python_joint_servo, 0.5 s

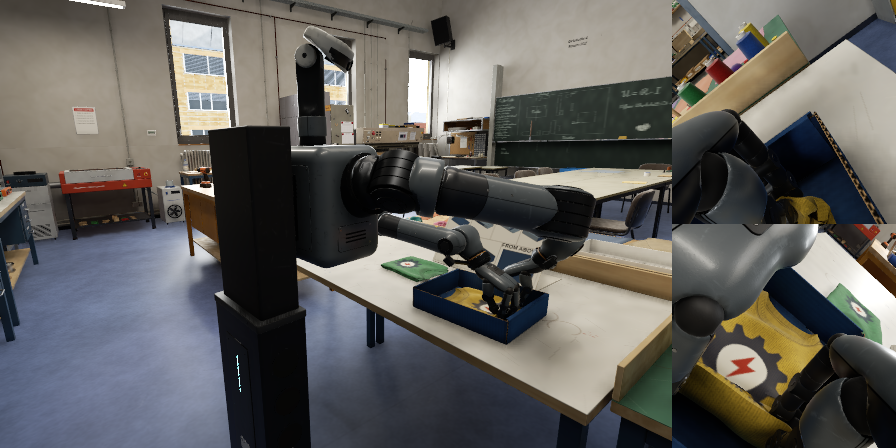R joints 52 65 -64 84 120 -64 -79, 554 -253 841, -1 1 -100, -7 100 1, 3, tips 14 30 123, 24 48 124, 6 51 126, -13 50 121. L joints 60 7 -77 82 59 -43 0, 436 -274 842, 1 -9 -100, -7 99 -9, 0, tips 13 -37 123, 24 -49 124, 6 -53 126, -13 -49 121. Torso joints 667. Base. Camera -446 -677 1292, 62 75 -22, 77 -64 -2
right.servo_j([0.915, 1.136, -1.118, 1.466, 2.092, -1.113, -1.371])
right.gripper.move(0.003)
right.move_thumb(0.014, 0.030, 0.123)
right.move_index(0.024, 0.048, 0.124)
right.move_middle(0.006, 0.051, 0.126)
right.move_ring(-0.013, 0.050, 0.121)
left.servo_j([1.054, 0.114, -1.349, 1.438, 1.024, -0.748, 0.005])
left.gripper.move(0.000)
left.move_thumb(0.013, -0.037, 0.123)
left.move_index(0.024, -0.049, 0.124)
left.move_middle(0.006, -0.053, 0.126)
left.move_ring(-0.013, -0.049, 0.121)
torso.move(0.667)
base.move(0.000, 0.000, 0.000)

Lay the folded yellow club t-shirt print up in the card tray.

right.servo_j([0.919, 1.134, -1.119, 1.480, 2.084, -1.106, -1.351])
right.gripper.move(0.033)
right.move_thumb(0.017, 0.023, 0.123)
right.move_index(0.026, 0.071, 0.124)
right.move_middle(0.006, 0.071, 0.125)
right.move_ring(-0.015, 0.070, 0.121)
left.servo_j([1.045, 0.148, -1.346, 1.479, 1.019, -0.755, 0.008])
left.gripper.move(0.034)
left.move_thumb(0.017, -0.023, 0.123)
left.move_index(0.026, -0.071, 0.124)
left.move_middle(0.006, -0.074, 0.124)
left.move_ring(-0.015, -0.069, 0.121)
